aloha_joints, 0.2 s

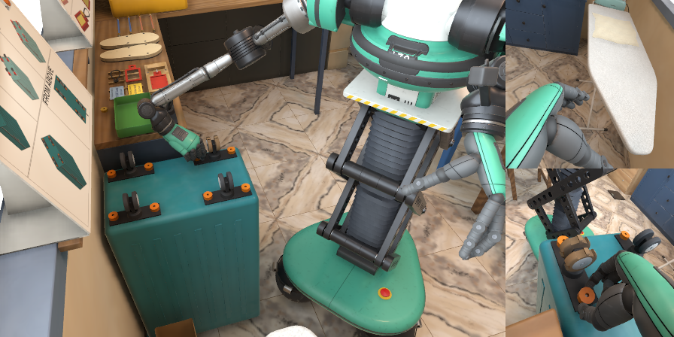R joints 17 49 -7 50 76 -104 -121, 289 -502 731, -25 -4 -97, -15 99 0, 12, tips 13 28 124, 15 66 126, 7 45 63, -10 43 56, -22 42 51. L joints 70 65 -57 135 -136 97 -34, 483 211 1109, 59 -40 -70, -36 -91 21, 96, tips 15 12 123, 21 -106 124, 4 -106 125, -13 -107 122, -28 -104 102. Torso joints 298. Base. Camera 944 232 1568, -58 -45 -68, -60 80 -2
[1.225, 1.143, -0.999, 2.360, -2.375, 1.686, -0.601, 1.00, 0.015, 0.012, 0.123, 0.021, -0.106, 0.124, 0.004, -0.106, 0.125, -0.013, -0.107, 0.122, -0.028, -0.104, 0.102, 0.299, 0.853, -0.127, 0.870, 1.323, -1.813, -2.109, 0.13, 0.013, 0.028, 0.124, 0.015, 0.066, 0.126, 0.007, 0.045, 0.063, -0.010, 0.043, 0.056, -0.022, 0.042, 0.051, 0.298, 0.000, 0.000, 0.000]

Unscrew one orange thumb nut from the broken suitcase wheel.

[1.225, 1.143, -0.999, 2.361, -2.375, 1.686, -0.600, 1.00, 0.015, 0.012, 0.123, 0.021, -0.106, 0.124, 0.004, -0.106, 0.125, -0.013, -0.107, 0.122, -0.028, -0.104, 0.102, 0.298, 0.853, -0.126, 0.871, 1.323, -1.813, -2.108, 0.21, 0.014, 0.023, 0.124, 0.015, 0.071, 0.126, 0.007, 0.044, 0.066, -0.010, 0.041, 0.059, -0.022, 0.041, 0.053, 0.298, 0.000, 0.000, 0.000]
